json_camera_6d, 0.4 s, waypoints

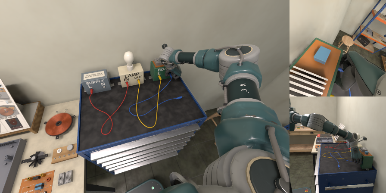R 171 -138 834, -23 44 87, 96 -4 28, 4, tips 14 34 105, 18 61 110, 7 45 63, -10 43 56, -22 42 51. Base. Head -25 52. Camera 1566, 0 -62 -79
{"arm": {"position": [0.171, -0.138, 0.834], "rotation": [-0.155, -0.896, 0.416, 0.961, -0.039, 0.275], "gripper": 0.004, "thumb": [0.014, 0.034, 0.105], "index": [0.018, 0.061, 0.110], "middle": [0.007, 0.045, 0.063], "ring": [-0.010, 0.043, 0.056], "little": [-0.022, 0.042, 0.051]}, "base": [0.000, 0.000, 0.000], "head": [-0.429, 0.901]}

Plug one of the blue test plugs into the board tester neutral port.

{"arm": {"position": [0.181, -0.116, 0.786], "rotation": [0.014, -0.907, 0.421, 0.986, 0.083, 0.146], "gripper": 0.013, "thumb": [0.016, 0.028, 0.106], "index": [0.017, 0.067, 0.108], "middle": [0.007, 0.044, 0.072], "ring": [-0.010, 0.040, 0.063], "little": [-0.021, 0.040, 0.056]}, "base": [0.000, 0.000, 0.000], "head": [-0.429, 0.901]}
